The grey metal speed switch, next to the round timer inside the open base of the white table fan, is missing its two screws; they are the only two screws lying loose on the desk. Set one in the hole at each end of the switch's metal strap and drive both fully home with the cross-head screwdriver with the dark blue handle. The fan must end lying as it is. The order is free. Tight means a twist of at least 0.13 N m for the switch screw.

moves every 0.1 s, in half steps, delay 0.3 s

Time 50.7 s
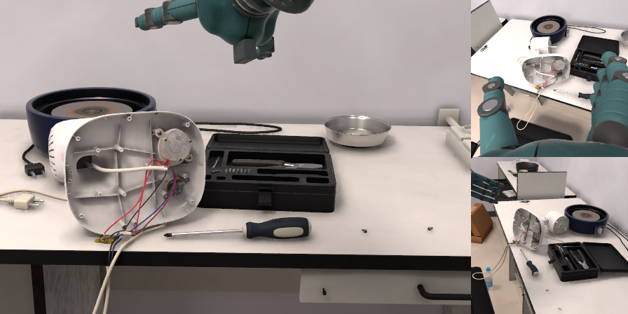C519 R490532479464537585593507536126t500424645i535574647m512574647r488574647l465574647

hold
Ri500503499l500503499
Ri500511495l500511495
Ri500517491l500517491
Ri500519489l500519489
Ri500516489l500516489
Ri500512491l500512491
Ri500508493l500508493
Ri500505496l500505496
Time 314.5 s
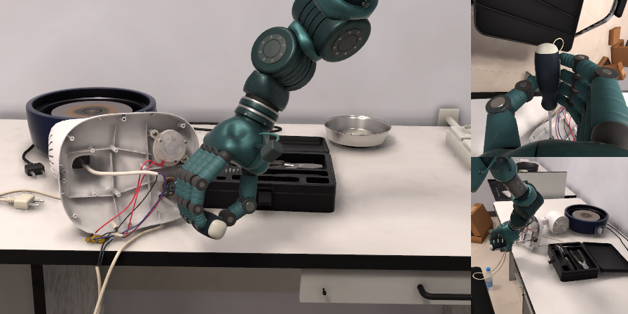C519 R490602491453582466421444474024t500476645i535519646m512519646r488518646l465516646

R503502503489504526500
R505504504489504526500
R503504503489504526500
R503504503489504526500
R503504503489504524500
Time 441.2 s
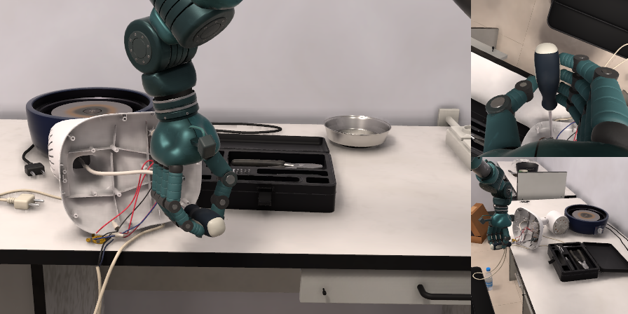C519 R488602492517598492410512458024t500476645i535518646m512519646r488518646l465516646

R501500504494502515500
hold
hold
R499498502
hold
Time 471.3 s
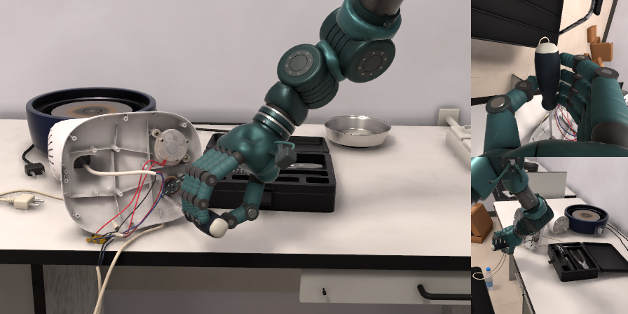C519 R491602493440570461431430481024t500477645i535519646m512519646r488518646l465516646

R503504503489504524500
R501504502489504524500
R501504502489504526500
R501504502489504526500
R501504502489504526500
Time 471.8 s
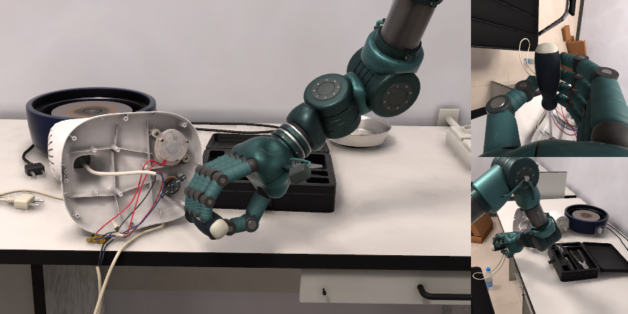C519 R491603493426552458447416490024t500477645i535519646m512519646r488518646l465516646

R501504502489504526500
R503504503489504524500
R501504502490504522500
R499502502494502515500
hold
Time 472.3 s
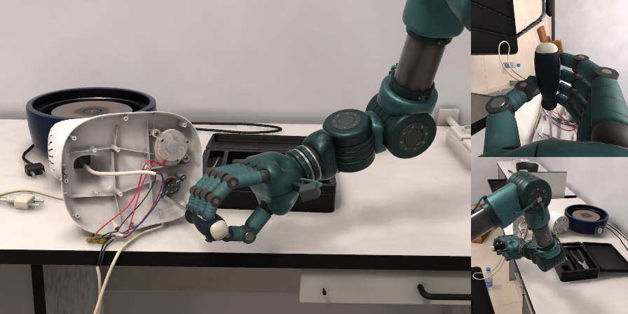C519 R491604493415530457467406501024t500476645i535519646m512519646r488518646l465516646

hold
R502500499
R504498493
R504498493
R501498496501500498500
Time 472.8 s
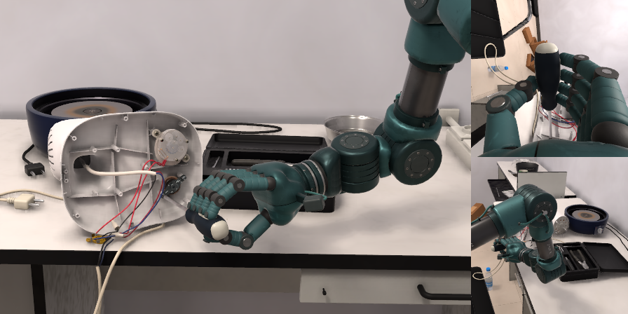C519 R492604493412521456475403505024t500476645i535519646m512519646r488518646l465516646

R501498498506498487500
R499494498511496476500
R496492499515494469500
R496494499515494467500
R496494499515494467500
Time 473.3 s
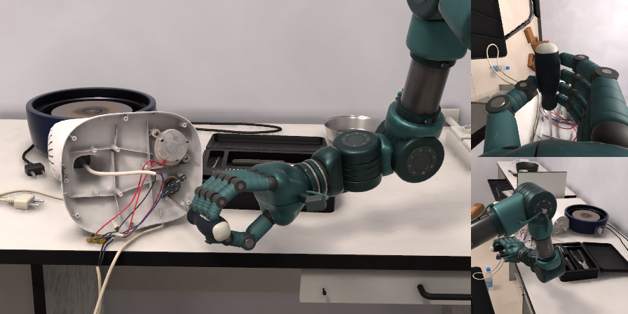C519 R492604492414527456469405502024t500476645i535519646m512519646r488518646l465516646

R498494499515494467500
R496492499515494467500
R496494499515496467500
R496494499515496467500
R496494499515494467500
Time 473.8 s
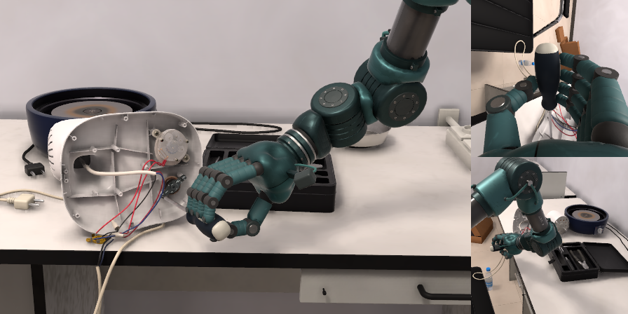C519 R492603492430558458441420487024t500476645i535519646m512519646r488518646l465516646

R494494498515494467500
R494496500517494467500
R494496498517494467500
R494496498515496467500
R492494498515496467500
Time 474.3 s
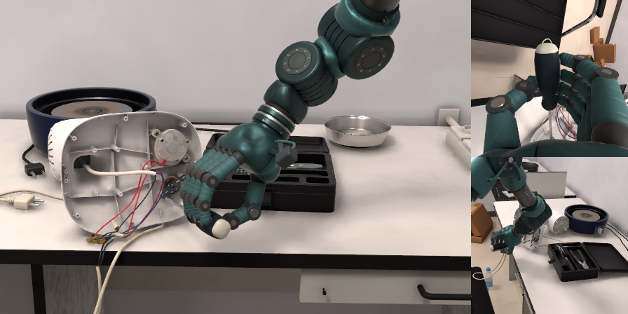C519 R491602492450579464423441476024t500476645i535519646m512519646r488518646l465516646

R495496496515494467500
R493498496515494467500
R492500498515494467500
R492498498515494467500
R495498496515494467500
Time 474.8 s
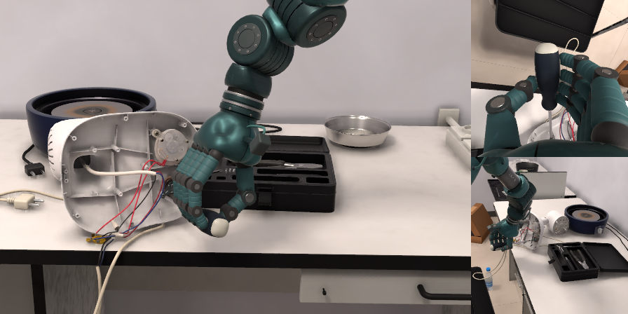C519 R490601491477594474411469465024t500477645i535519646m512519646r488518646l465516646

R495500496515494467500
R494502498517494467500
R492502498517494467500
R493502496515494467500
R495502496515494467500
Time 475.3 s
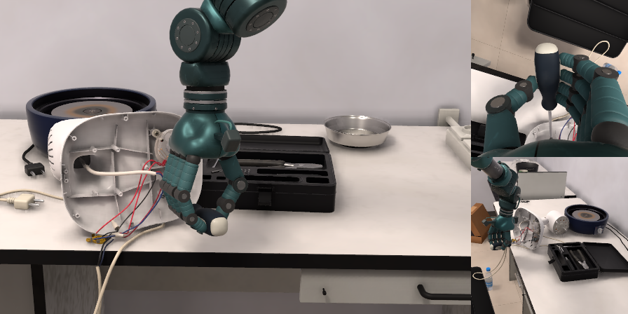C519 R489601491507599486409500459024t500477645i535519646m512519646r488518646l465516646

R495502496515494469500
R495502496510496480500
R499502498
hold
R500502500501500498500
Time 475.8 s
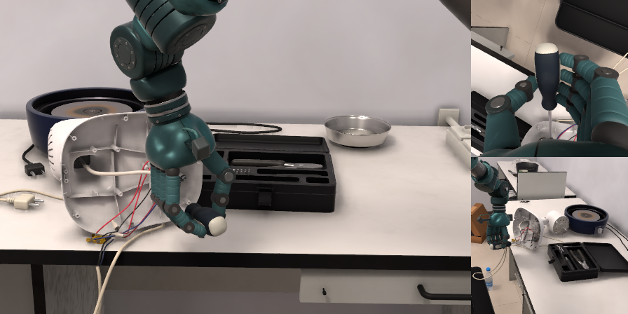C519 R488601491534594500415530457024t500477645i535519646m512519646r488518646l465516646

hold
hold
R499500504
R498500506
hold
